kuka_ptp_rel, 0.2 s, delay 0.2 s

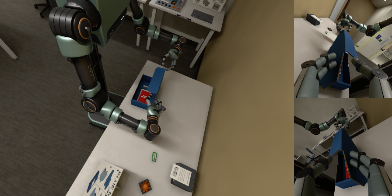R joints 9 18 75 91 -102 25, 421 -151 1023, -16 95 -27, 84 -1 -54, 42, tips 0 -34 146, 12 25 146, -12 24 146. L joints 12 16 72 88 -105 24, 429 143 1023, -20 -94 -28, -84 2 54, 37, tips 0 30 146, 12 -25 147, -12 -23 147. Torso joints 892. Base. Camera 402 -589 1753, -3 51 -86, 95 29 14

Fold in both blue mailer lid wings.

R: PTP_REL {A1 -1.26, A2 2.45, A3 0.87, A4 0.04, A5 3.80, A6 -14.34}
R: GRIP(16.3)
R: SET_thumb({thumb_x 0.0, thumb_y 5.7, thumb_z -1.1})
R: SET_index({index_x 0.0, index_y -7.6, index_z -2.4})
R: SET_middle({middle_x 0.0, middle_y -4.3, middle_z -1.0})
L: PTP_REL {A1 -0.86, A2 2.27, A3 0.45, A4 -0.01, A5 3.56, A6 -14.48}
L: GRIP(25.2)
L: SET_thumb({thumb_x 0.0, thumb_y -3.7, thumb_z 0.4})
